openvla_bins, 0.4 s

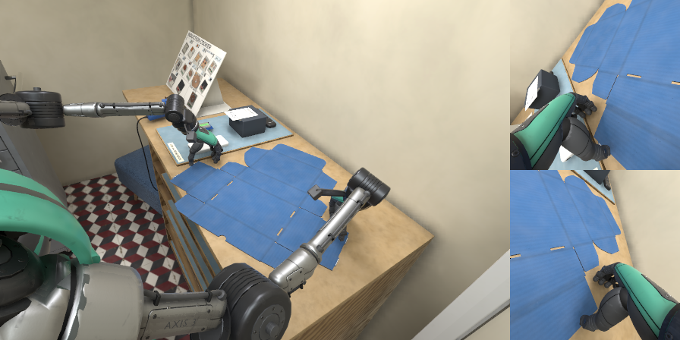R 225 149 727, 4 86 50, 4 -51 86, 70, tips 15 5 125, 21 89 126, 4 90 125, -12 90 122, -27 92 108. L -174 -32 909, -25 73 63, -86 13 -49, 69, tips 15 -5 125, 21 -89 125, 4 -89 125, -12 -90 122, -28 -92 108. Base. Camera 1366, 7 -79 -61

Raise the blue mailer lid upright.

129 125 126 128 128 128 185 128 128 128 128 128 128 128 128 128 128 128 128 128 128 128 128 126 126 128 128 128 185 128 128 128 128 128 128 128 128 128 128 128 128 128 128 128 128 128 128
